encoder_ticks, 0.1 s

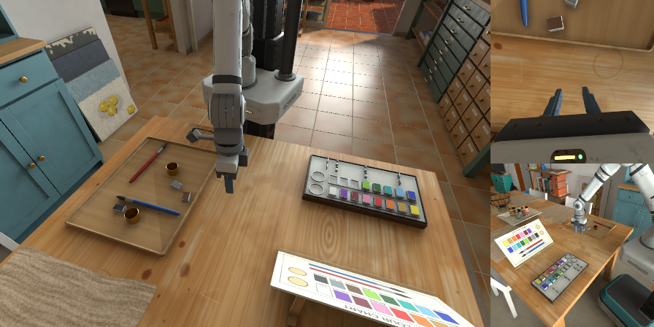R joints -30 36 109 1 35 -85, 500 259 67, 0 1 -100, -91 -42 -1, 38. Torso joints 454. Camera 866 519 574, -62 -36 -70, -52 86 1
1703,2459,3284,2055,2447,1082,38,454

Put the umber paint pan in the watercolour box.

1767,2467,3267,2049,2459,1005,38,454
